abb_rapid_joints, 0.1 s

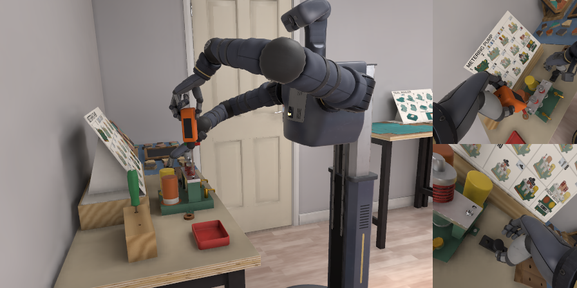R joints 61 57 -78 118 36 -69 69, 521 -224 58, 0 0 -100, 100 -3 0, 42, tips 15 18 124, 21 75 125, 4 75 125, -12 76 122, -27 78 109. L joints 106 31 -84 109 78 -76 57, 507 13 320, 0 -3 -100, -90 44 -1, 36, tips 17 -21 124, 24 -72 126, 5 -72 125, -10 -43 56, -22 -42 51. Torso joints 736. Base. Camera 644 990 426, -22 -95 -20, -97 23 -5
T_ROB_R: MoveAbsJ [60.5,57.4,-78.1,117.6,35.7,-69.3,68.7], vmax, fine, tool0;
T_ROB_R: g_MoveTo 41.5;
T_ROB_R: Set_thumb [15.1,18.3,124.2];
T_ROB_R: Set_index [21.0,74.7,125.5];
T_ROB_R: Set_middle [4.3,75.0,125.1];
T_ROB_R: Set_ring [-12.5,76.3,121.5];
T_ROB_R: Set_little [-27.4,78.1,109.1];
T_ROB_L: MoveAbsJ [106.4,30.6,-83.9,109.2,78.1,-75.8,56.7], vmax, fine, tool0;
T_ROB_L: g_MoveTo 36.0;
T_ROB_L: Set_thumb [16.9,-20.8,124.4];
T_ROB_L: Set_index [23.8,-72.2,125.5];
T_ROB_L: Set_middle [5.5,-71.5,125.3];
T_ROB_L: Set_ring [-10.0,-43.0,55.5];
T_ROB_L: Set_little [-21.9,-41.6,50.9];
Set_torso [736.0];
Set_base [0.0,0.0,0.0];

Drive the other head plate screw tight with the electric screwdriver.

T_ROB_R: MoveAbsJ [60.0,57.3,-78.3,117.4,35.1,-68.8,68.9], vmax, fine, tool0;
T_ROB_R: g_MoveTo 41.7;
T_ROB_R: Set_thumb [15.2,18.0,124.2];
T_ROB_R: Set_index [21.0,74.9,125.5];
T_ROB_R: Set_middle [4.3,75.1,125.2];
T_ROB_R: Set_ring [-12.5,76.5,121.5];
T_ROB_L: MoveAbsJ [106.4,30.6,-83.8,109.1,78.3,-75.9,56.7], vmax, fine, tool0;
T_ROB_L: g_MoveTo 20.8;
T_ROB_L: Set_thumb [18.9,-50.8,115.4];
T_ROB_L: Set_index [22.3,-56.7,121.5];
T_ROB_L: Set_middle [5.1,-58.8,120.6];
T_ROB_L: Set_ring [-10.2,-43.3,55.3];
T_ROB_L: Set_little [-21.1,-40.8,51.5];
